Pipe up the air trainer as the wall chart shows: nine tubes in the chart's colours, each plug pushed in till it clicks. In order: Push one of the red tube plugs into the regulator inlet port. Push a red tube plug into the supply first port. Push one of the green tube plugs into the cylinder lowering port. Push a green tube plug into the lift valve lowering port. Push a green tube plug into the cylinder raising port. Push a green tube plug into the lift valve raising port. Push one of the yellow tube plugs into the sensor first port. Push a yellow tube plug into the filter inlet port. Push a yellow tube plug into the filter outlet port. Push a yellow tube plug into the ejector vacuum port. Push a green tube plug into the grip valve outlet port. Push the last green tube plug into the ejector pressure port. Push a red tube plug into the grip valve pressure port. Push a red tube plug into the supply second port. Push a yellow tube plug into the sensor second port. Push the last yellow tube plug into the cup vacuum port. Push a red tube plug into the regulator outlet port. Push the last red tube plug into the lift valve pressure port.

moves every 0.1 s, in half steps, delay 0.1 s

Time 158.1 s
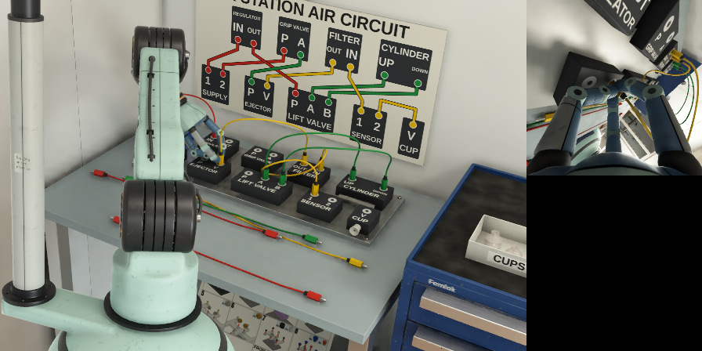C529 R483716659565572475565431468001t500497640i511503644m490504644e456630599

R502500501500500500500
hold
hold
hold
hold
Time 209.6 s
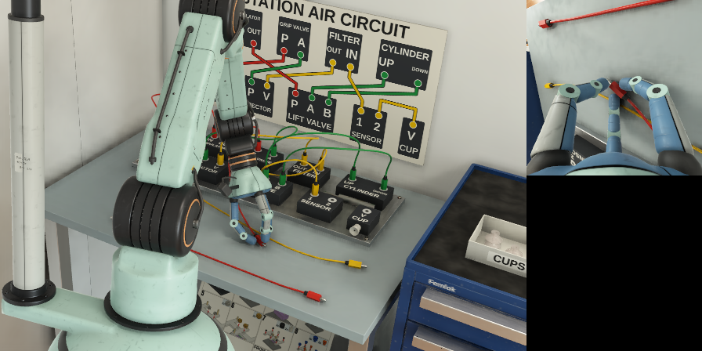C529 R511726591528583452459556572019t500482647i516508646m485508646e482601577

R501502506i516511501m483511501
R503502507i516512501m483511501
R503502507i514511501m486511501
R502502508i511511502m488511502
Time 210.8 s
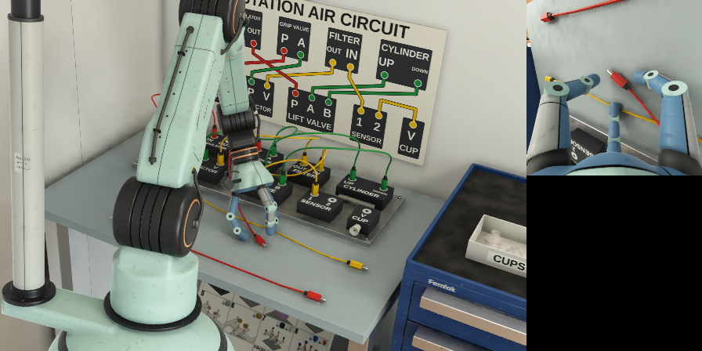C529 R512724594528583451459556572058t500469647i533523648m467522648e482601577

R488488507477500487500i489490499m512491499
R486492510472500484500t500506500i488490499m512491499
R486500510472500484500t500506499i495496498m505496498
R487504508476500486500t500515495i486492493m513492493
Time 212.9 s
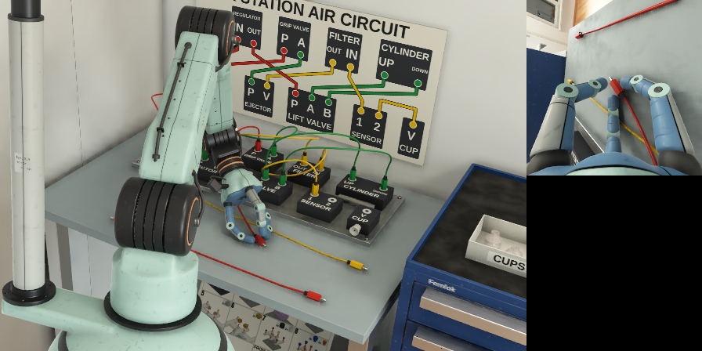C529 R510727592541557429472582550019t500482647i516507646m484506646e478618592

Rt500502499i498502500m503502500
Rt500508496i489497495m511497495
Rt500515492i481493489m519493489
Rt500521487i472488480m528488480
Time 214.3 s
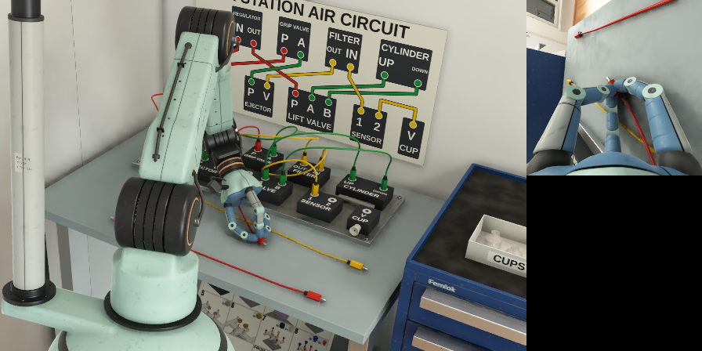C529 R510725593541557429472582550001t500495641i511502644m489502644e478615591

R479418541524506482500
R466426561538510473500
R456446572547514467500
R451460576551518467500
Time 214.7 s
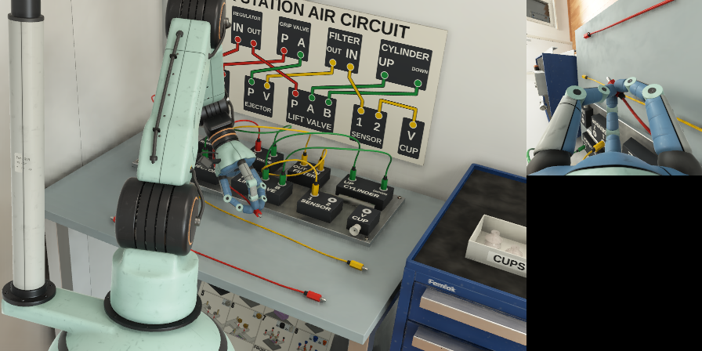C529 R504710603547565440487572568001t500496641i511502644m489502644e471604582

R449466579553522468500
R447472578555522472500
R447478575556522475500
R445478577557524476500
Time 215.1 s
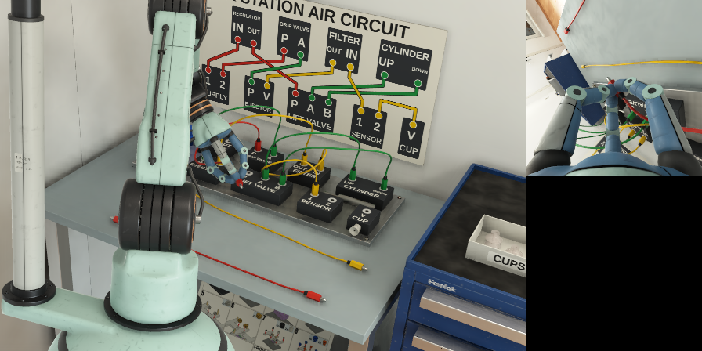C529 R493703620555574461513538591001t500496641i511502644m489502644e464600579

R445482577557526481500
R445484577559526484500
R445486577559524487500
R444490575558524489500
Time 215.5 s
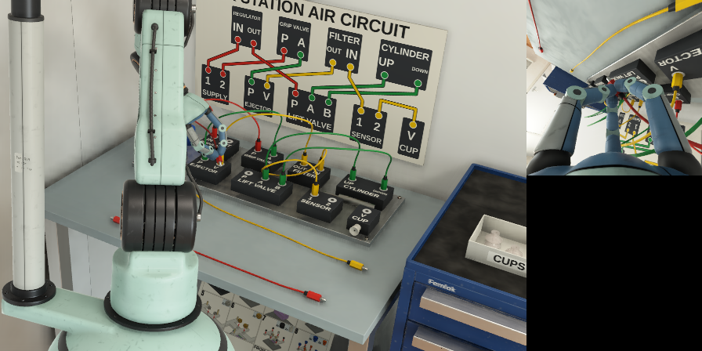C529 R482700636560578481532499595001t500496641i511502644m489502644e459600579

R443492577560526490500
R444496575559526494500
R444500575562526498500
R445508574561524503500
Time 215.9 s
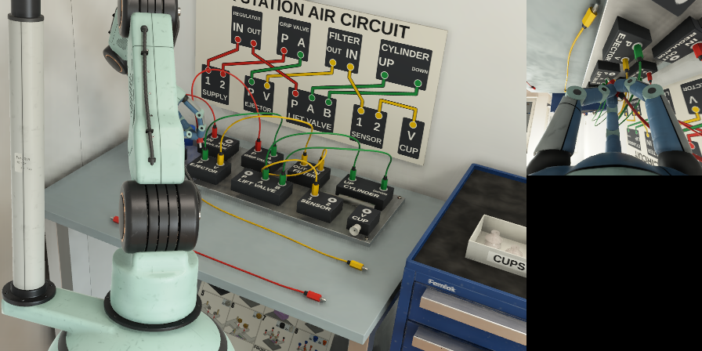C529 R468697655563577506550453573001t500496641i511502644m489502644e451604582

R445516574560524504500
R454532561550520505500
R465544548539514507500
R482544526522508503500
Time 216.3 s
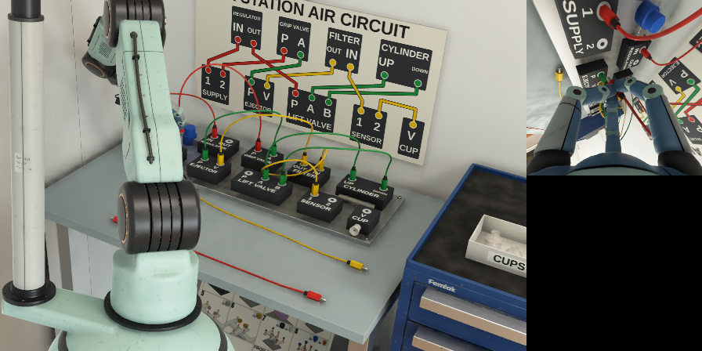C529 R458701669564573524561433542001t500496641i511502644m489502644e446610585

R494538508509502501500
R500524500
R503512499
R503506499
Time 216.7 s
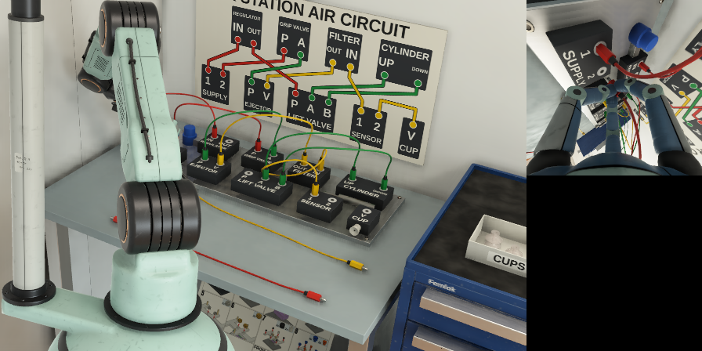C529 R455708673563572530564430533001t500496641i511502644m489502644e443615588

R501504498
hold
hold
hold
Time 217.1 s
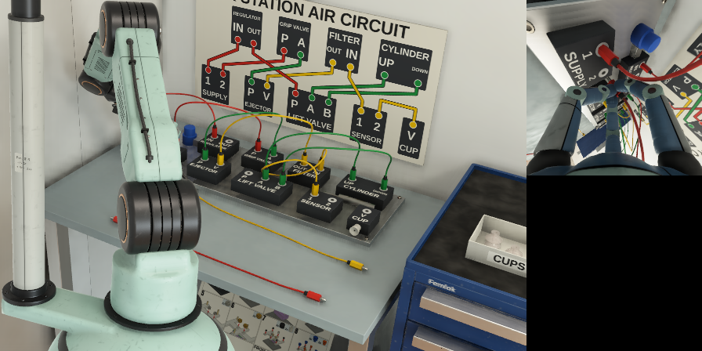C529 R455709673563572530564430533001t500496641i511502644m489502644e443615589

hold
hold
hold
hold
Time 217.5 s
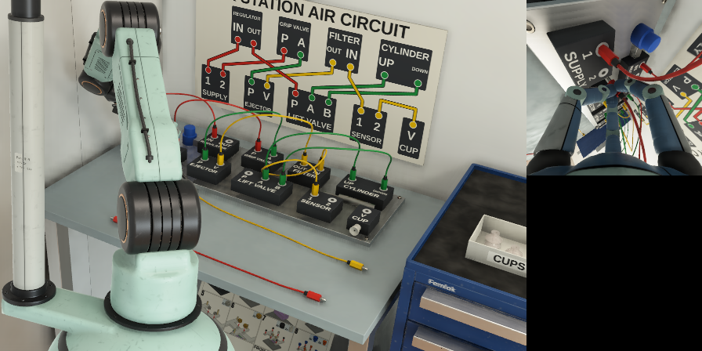C529 R455709673563572530564430533001t500496641i511502644m489502644e443615589

hold
hold
R500506500498500499500
R498512499498498499500
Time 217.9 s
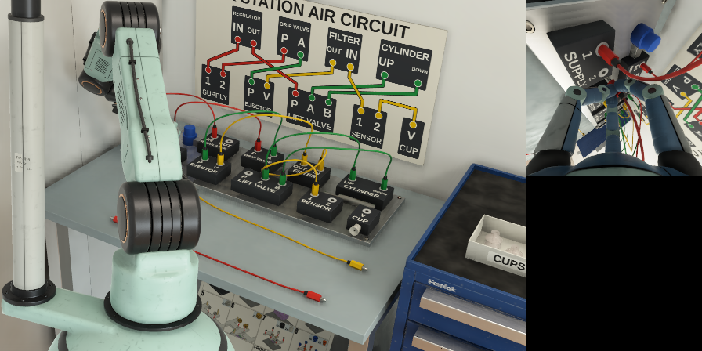C529 R455710673563572529563430533001t500496641i511502644m489502644e443615589

R498514499
R500514500
R500514500t500513492i473488480m527489480
R500512500
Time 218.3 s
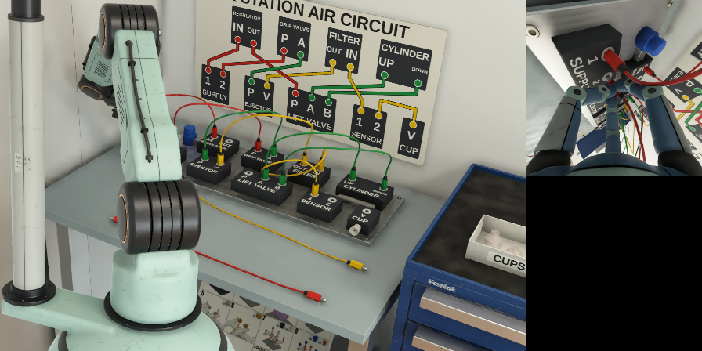C529 R455712673563572530563430534001t500496641i511502644m489502644e443617589

hold
hold
hold
hold
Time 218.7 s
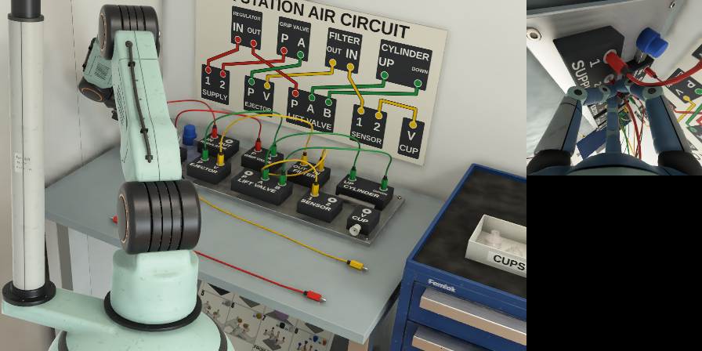C529 R455713673563572530563430534001t500497641i511503644m489502644e443617590

R500508500
R500514500
R500518500
R500520500
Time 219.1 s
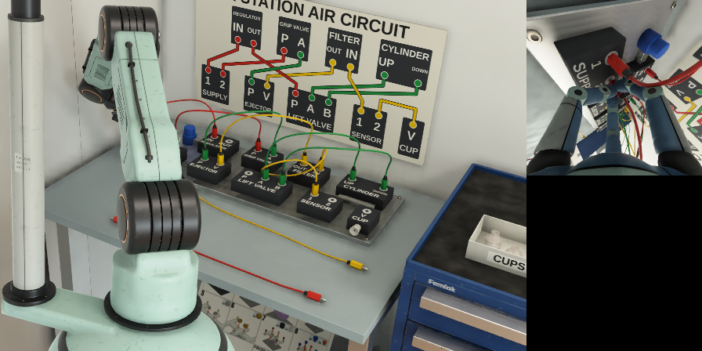C529 R455714673563571530563430534001t500497641i511503644m489503644e443618590

R500520500
R500522500t500511492i472486479m528486479
hold
hold
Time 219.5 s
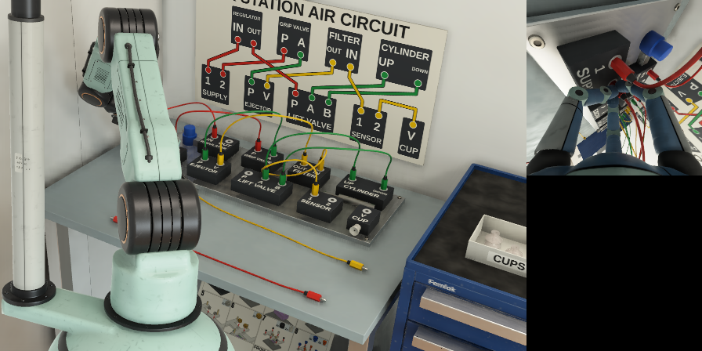C529 R455716673563571530563430533000t500499640i510504645m489504645e442619591

hold
hold
R500506500t500508495i475487482m525488482
R500498500t500497501i487494492m513495492
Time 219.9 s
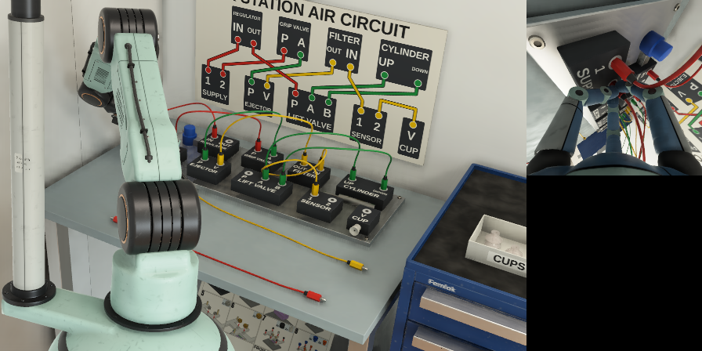C529 R455716673563571530563430534000t500499640i510505645m489504645e442619591

R500494500t500484506i503503500m497504500
R498492499t500480506i509507502m492508502
R498494499i510509502m490510502
Ri510509502m490509502
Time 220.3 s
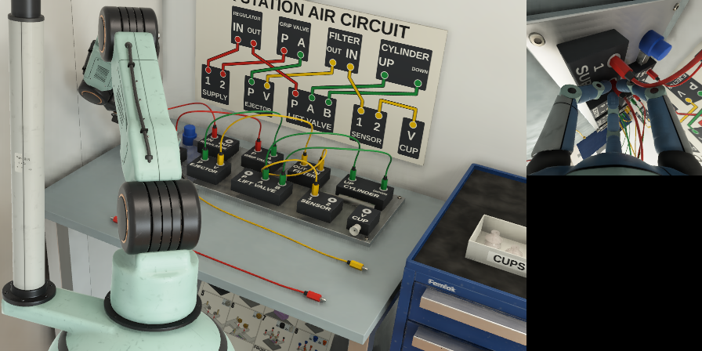C529 R455715673563572530563430534016t500484645i514507645m486507645e442618590

Rt500494502i505504501m496503501
Rt500493502i501500500
R500502500t500492502i499498500m502499500
Rt500492503i498498500
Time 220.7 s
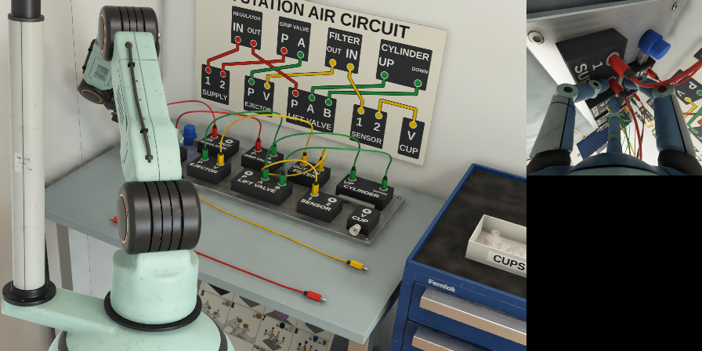C529 R455714673563572530563430534028t500482645i521512646m480512647e443618590

Rt500491503m501499500
R498500499
R489492495t500490503
R473476489t500491503
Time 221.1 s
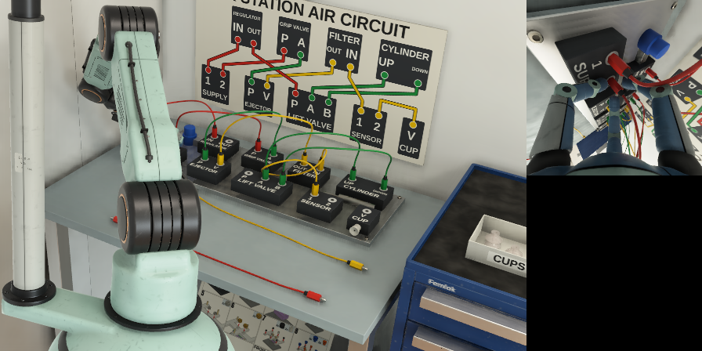C529 R454713672563572530563430534028t500478646i519511647m481511647e442617590

R453450480t500493503
R443428466496498499500t500501500
R469424443481486496500t500505499
R510434422464472492500t500506498
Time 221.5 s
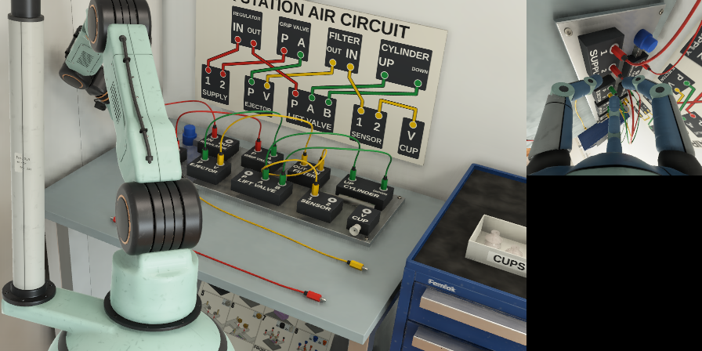C529 R445700664562573529560432541031t500474648i519511647m481511647e440608582

R548452412452466489500
R573472414447466486500t500502499
R584488419444466486500
R590496421443468488500
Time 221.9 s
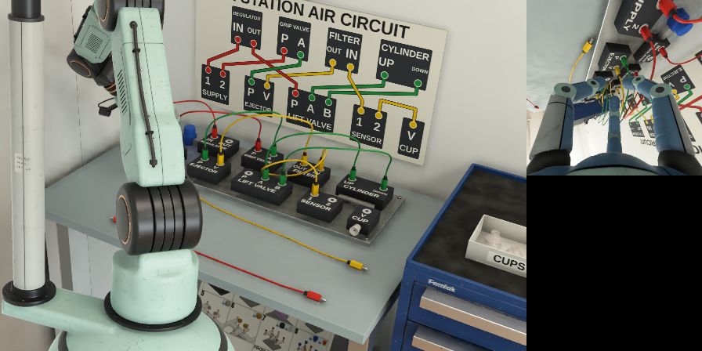C529 R456693648563575520541446573028t500477647i519511646m481511647e447597573

R597502421442468489500
R601506423442470489500
R603510423442470492500
R605514424440470496500
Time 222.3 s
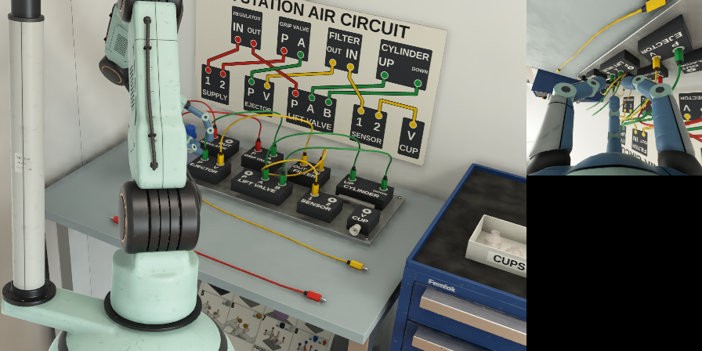C529 R480694628567574502514485598028t500478647i519511646m481511647e458590566

R605516424439470497500
R607520425441470498500
R609522425441472501500
R607524425442474504500
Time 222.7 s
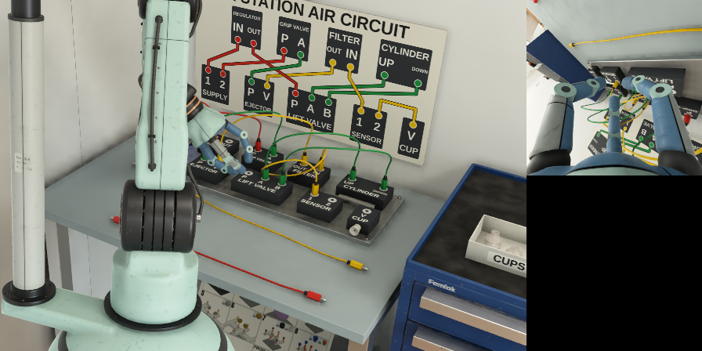C529 R504698612569570485492529595028t500478646i519511646m481511647e466589565

R606526427441472506500
R607528425438472509500
R604532426442474511500
R603536427445474513500
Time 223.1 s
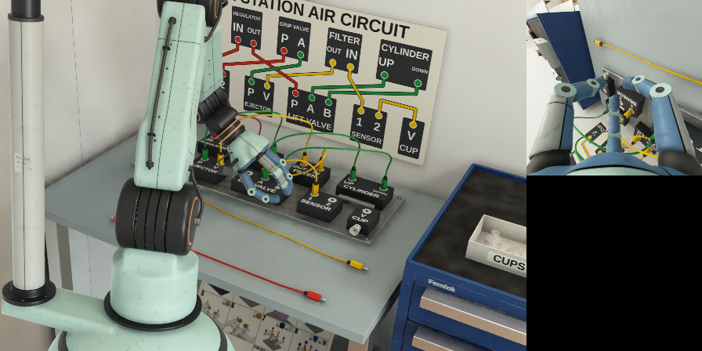C529 R524703598570565471474562574028t500478646i519511646m481511647e473591567

R604542426445474513500
R599546429449476514500
R583550443462482513500
R567552451473486511500
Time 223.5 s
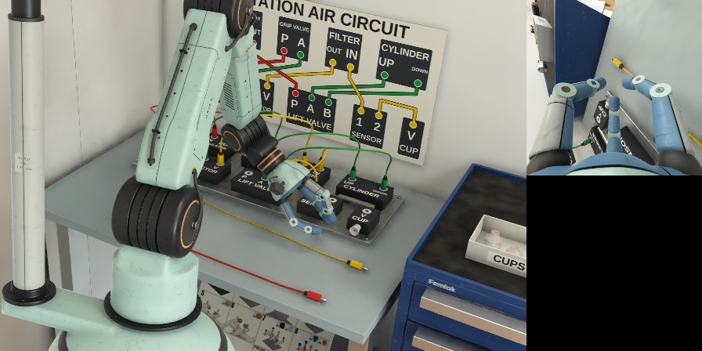C529 R547713581570559458454581537028t500478646i519511646m481511647e488599573

R543546469485492504500
R525536481
R512522493
R504508498
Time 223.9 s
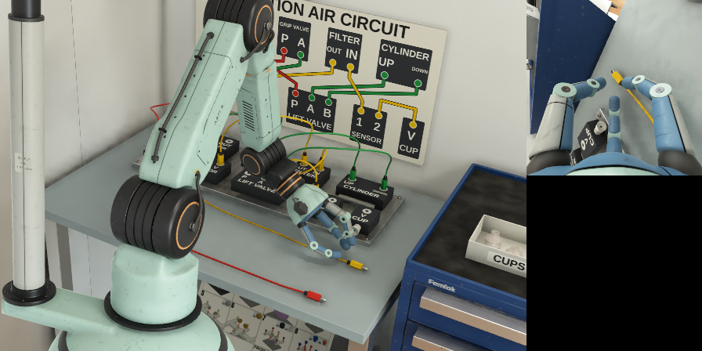C529 R554721577570557457452582530028t500478646i519511646m481511647e494605577

R501502498
hold
hold
hold
R510506492502498501500
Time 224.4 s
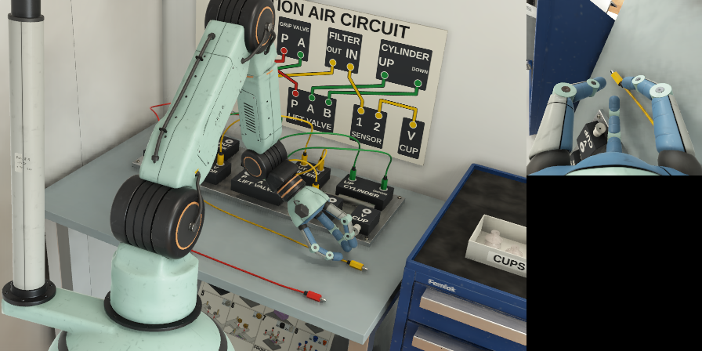C529 R554721576570557457452582530028t500478646i519511646m481511647e495605577

R521514483502496501500
R522518481
R519518486500498500500
R512516493
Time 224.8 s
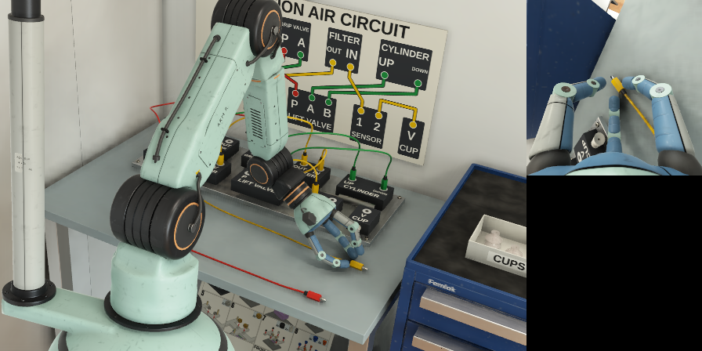C529 R558725573571558459451582530028t500478646i519511646m481511647e498607577

R505512496t500505500i496498500m505497500
R501510498
R501512498t500505500i496499500
Rt500505500i496500500m504500500
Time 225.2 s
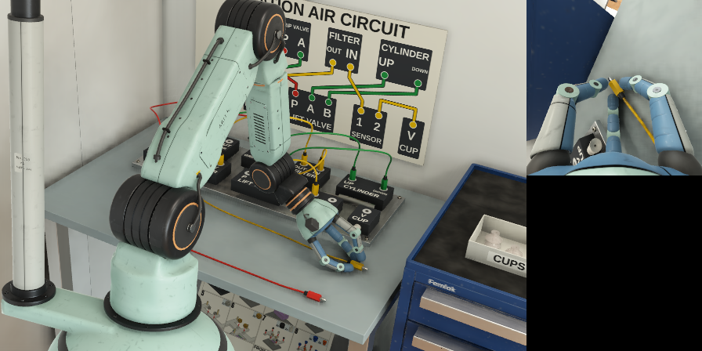C529 R559727573571558459451582530017t500482646i515506646m485505646e499608578

Rt500503499i496501499m504501499
Rt500509496i489497495m512497494
Rt500515491i479492488m521492487
Rt500521487i472488480m529487479
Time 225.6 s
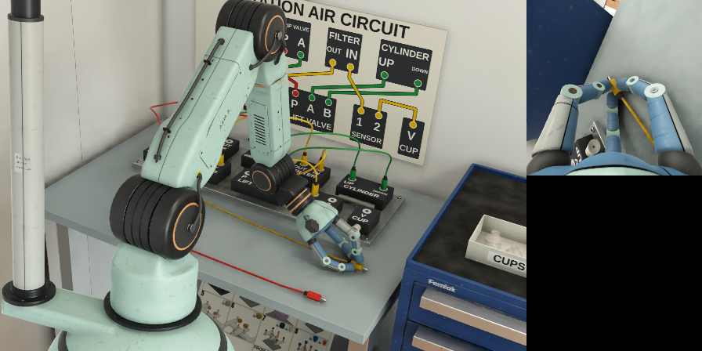C529 R559727573571558459451582530007t500491643i513503644m488502644e500609578

Rt500515490
Rm526491482
Rt500512493
hold
Rt500511493m526491481
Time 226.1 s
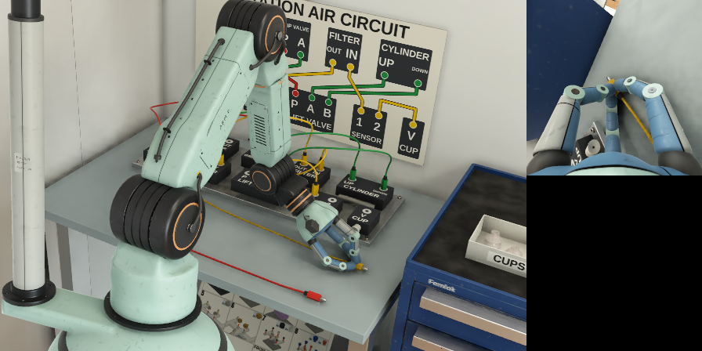C529 R559727573571558459451582530002t500494641i511501643m490501643e500609578

Ri474491481
R500492500
R500476500
R499450502504502505500
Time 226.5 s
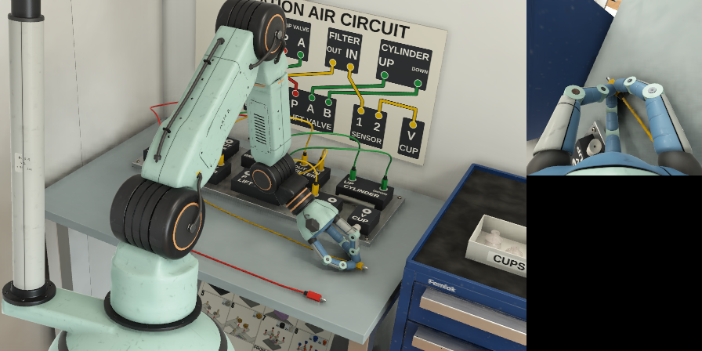C529 R559725573571558459450582530002t500494641i511501643m490501643e499607577

R499422502512508515500
R499418504521518526500t500512492m526490481
R500438507530524537500
R501460513540526541500
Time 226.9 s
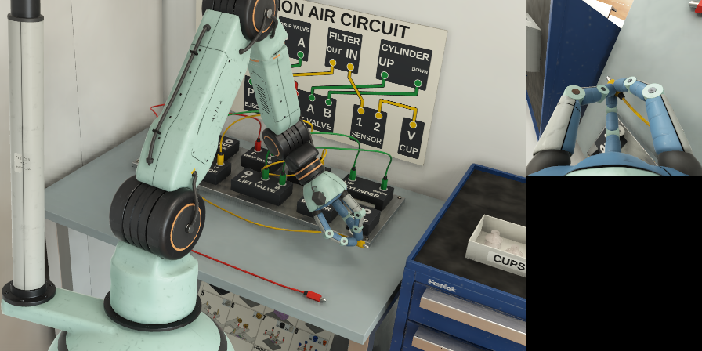C529 R558711573558572461443570543002t500495641i511502643m490501643e495595565

R504470515542526538500
R503476517544526535500
R502482518544524532500
R502484518543524529500
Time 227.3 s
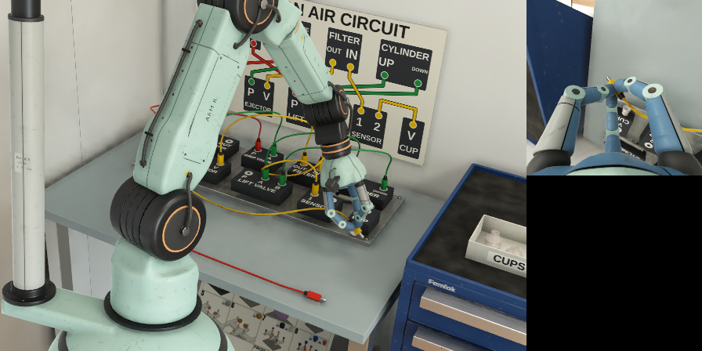C529 R558706577528593478439535571002t500495641i511502643m490501643e493587551

R502486518543524529500
R502488518543524529500
R504486522544522528500
R502488526547520527500
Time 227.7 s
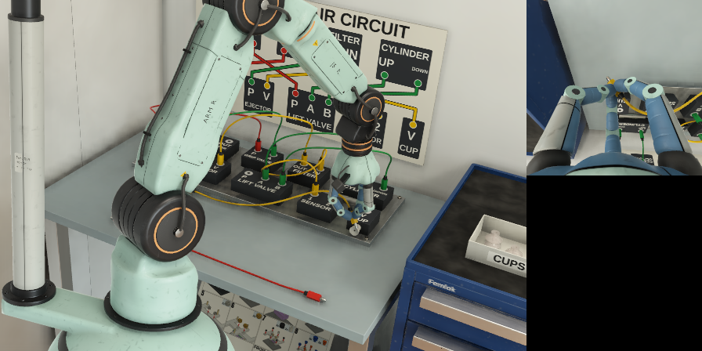C529 R557703582506600507449497586002t500495641i511502643m490501644e496585545

R501490527550520527500
R501492534554520527500
R500494543559518528500
R497504561555514523500
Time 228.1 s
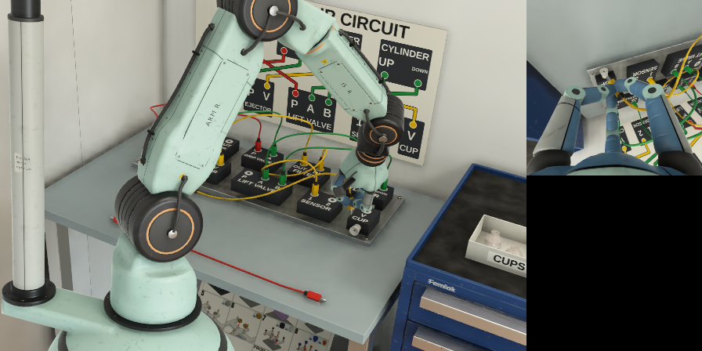C529 R557700591489587548469451581002t500495641i511502643m490501644e504587541

R490520583544510518500
R484532595531506511500
R481538591
R482536572
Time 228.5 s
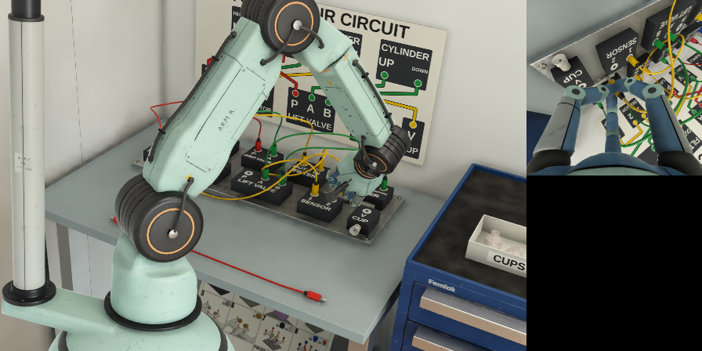C529 R555704608485573567477432569002t500495641i511502643m490501644e510592546

R485528550
R491516528
R493508514
R495504507
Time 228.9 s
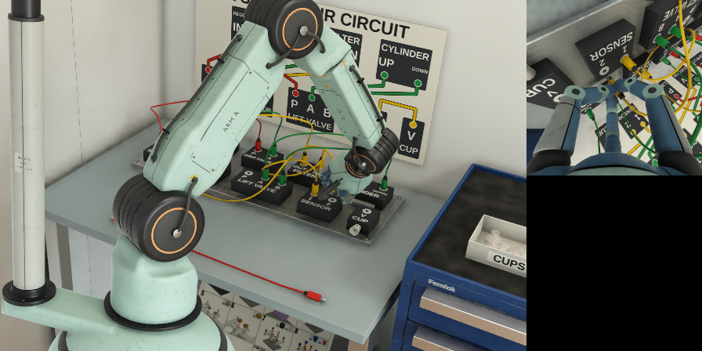C529 R552709618485572567477431569002t500495641i511502643m490501644e512596552

R498504503
hold
hold
hold
R499508502501496498500
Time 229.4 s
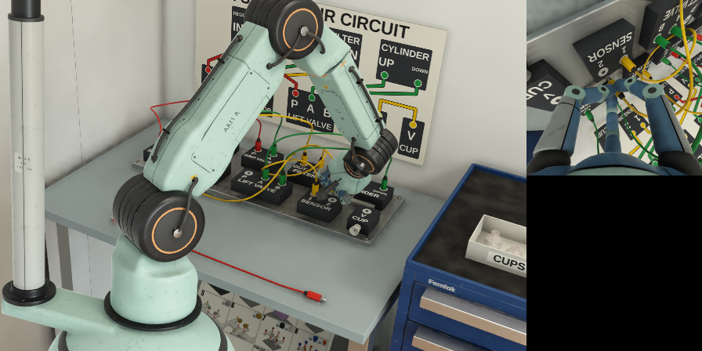C529 R552709619485572568477431569002t500495641i511502643m490501644e512597553

R501516503502494494500
R501516503
R499512502501498498500
R500512500
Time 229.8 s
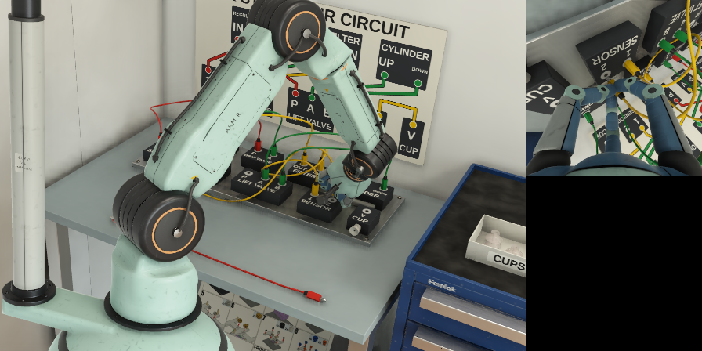C529 R552712619485572568474431568002t500495641i511502643m490501644e514598554

R500510500
R500508500
hold
hold
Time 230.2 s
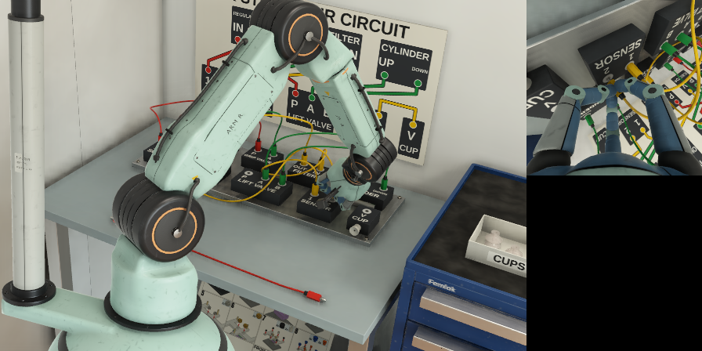C529 R552713619484572568473431567001t500496640i511502644m489502644e515599554

hold
R500508500
R500514500
R500516500
R500518500
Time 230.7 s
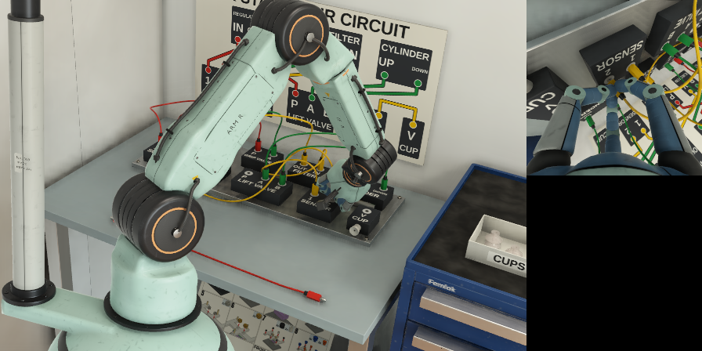C529 R552714619484572568473431567001t500496640i511503644m489502644e515600555

R500520500
R500520500t500508495
hold
hold
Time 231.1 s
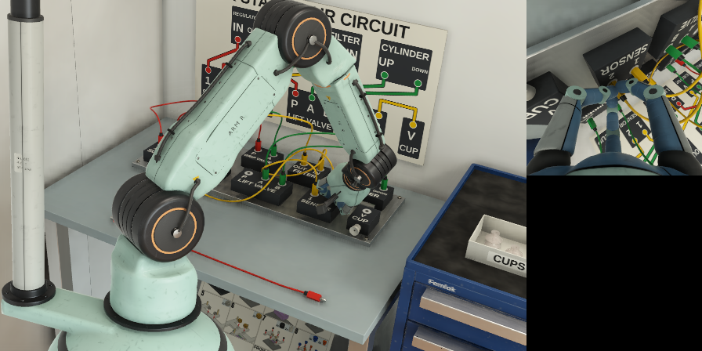C529 R552716619484571568473430566000t500498639i510505644m489503644e517601555

R499512502
hold
R499510502i476486481
R499504502t500500499i483490488m519493487
R499498502t500489505i497499498m504501497
R499494502t500481508i508505503m493508502
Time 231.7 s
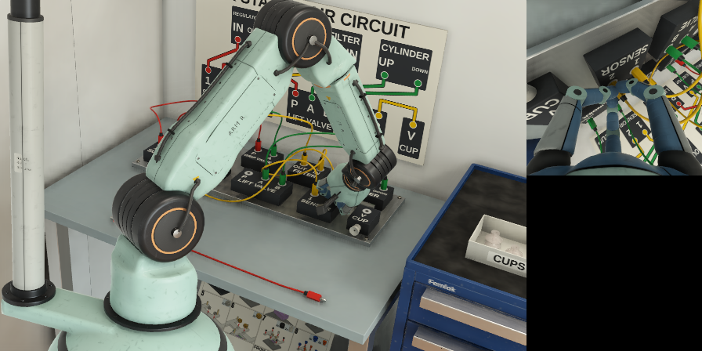C529 R552716619484571568473430567000t500498639i510505644m489502644e517601555

R500494500t500482507i510508503m491509503
R500494500i511509504m490511504
Rt500491503i506505502m493508502
Rt500492502i501501500m498503500
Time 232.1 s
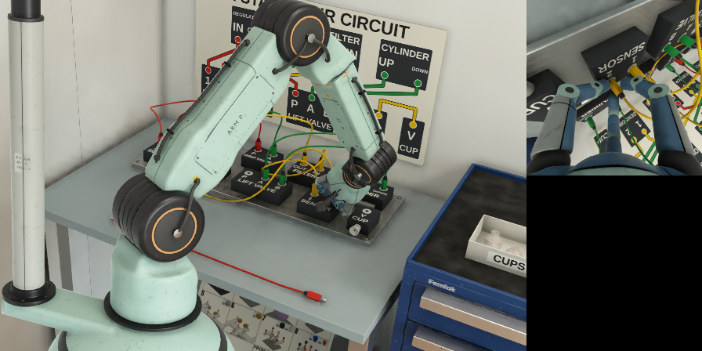C529 R552715619484572568473431567025t500483645i519511647m481511647e516600555

Rt500491503m501499500
R501500498t500486503i502501500m499500500
R503492488t500485503m498500500
R507478476t500484503
